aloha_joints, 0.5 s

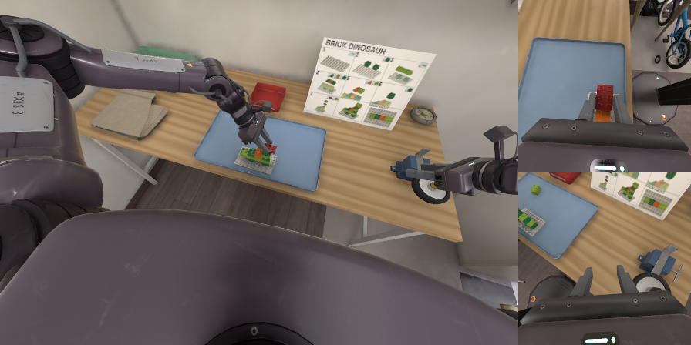R joints 117 103 -113 120 -62 6 -104, 448 -365 209, 48 33 -82, 56 -83 0, 44. L joints 101 43 -120 100 -39 25 -123, 489 76 129, -5 -55 -83, -100 9 0, 31. Torso joints 723. Camera 117 13 635, 45 11 -89, 24 -97 0
[1.768, 0.757, -2.092, 1.743, -0.674, 0.429, -2.141, 0.28, 2.050, 1.790, -1.980, 2.102, -1.077, 0.105, -1.819, 0.40, 0.723]

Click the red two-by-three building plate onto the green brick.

[1.776, 0.739, -2.121, 1.737, -0.643, 0.432, -2.126, 0.00, 2.052, 1.787, -1.977, 2.099, -1.081, 0.108, -1.817, 0.40, 0.721]
